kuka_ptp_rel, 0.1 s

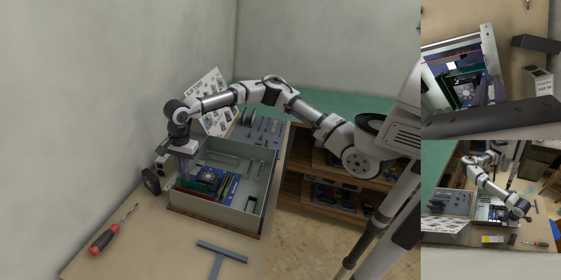R joints 13 105 -91 90 -75 89 -36, 706 297 96, 0 0 -100, 93 37 0, 13. Torso joints 556. Base. Camera 228 666 623, 56 -61 -56, -73 -68 0

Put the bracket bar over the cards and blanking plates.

PTP_REL {A1 0.49, A2 0.85, A3 0.84, A4 -0.01, A5 0.82, A6 0.80, A7 -0.30}
